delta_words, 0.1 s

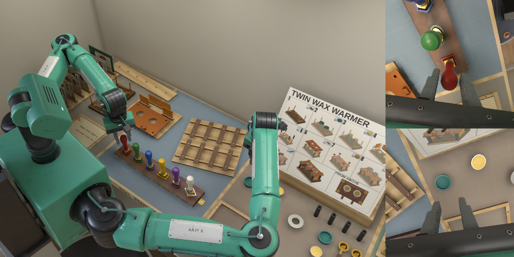R 216 1021 780, 0 100 0, 71 0 -71, 32. L -286 1067 943, 1 100 0, -94 1 -35, 35. Base. Camera 1166, -1 73 68, 100 1 0

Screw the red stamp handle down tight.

R right 0 tipaway 0 L right 0 cw 10 close 19 B500500500
